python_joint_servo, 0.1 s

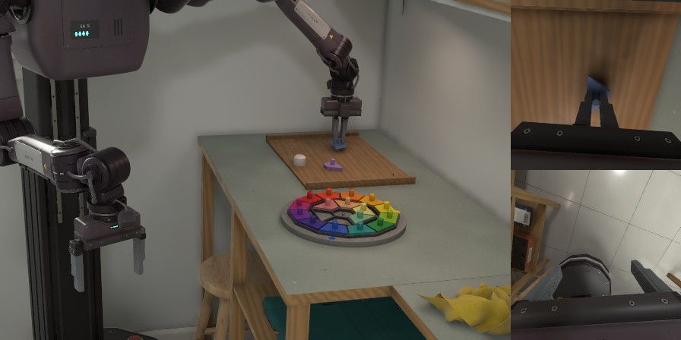R joints 7 -4 -1 92 -24 -99 25, 481 -167 811, 0 0 -100, 0 -100 0, 110. L joints 34 94 -108 51 -20 41 47, 98 784 822, 0 -1 -100, 47 88 -1, 11. Torso joints 779. Base. Camera 1632 -748 1465, -74 59 -33, 61 79 3
right.servo_j([0.123, -0.067, -0.012, 1.597, -0.414, -1.734, 0.429])
right.gripper.move(0.110)
left.servo_j([0.587, 1.645, -1.893, 0.889, -0.355, 0.716, 0.823])
left.gripper.move(0.011)
torso.move(0.779)
base.move(0.000, 0.000, 0.000)

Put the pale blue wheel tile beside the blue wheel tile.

right.servo_j([0.123, -0.067, -0.010, 1.597, -0.414, -1.733, 0.428])
left.servo_j([0.609, 1.748, -1.759, 1.016, -0.533, 0.636, 0.754])
left.gripper.move(0.000)
